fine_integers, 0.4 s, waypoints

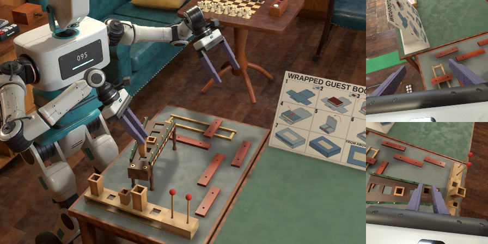R 531 -87 207, 52 24 -82, 44 -90 1, 27. L 534 391 251, 61 5 -79, 9 -100 0, 128. Base. Camera 1513 -1022 1196, -54 63 -57, 76 64 -1
53131,-8660,20662,-28067,-6582,-8837,2670,53369,39080,25060,-29422,-1282,-10107,12800,0,0,0

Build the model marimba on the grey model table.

53010,-8820,18564,-28150,-6630,-8808,1860,53368,39082,25054,-29423,-1283,-10103,12800,0,1,4
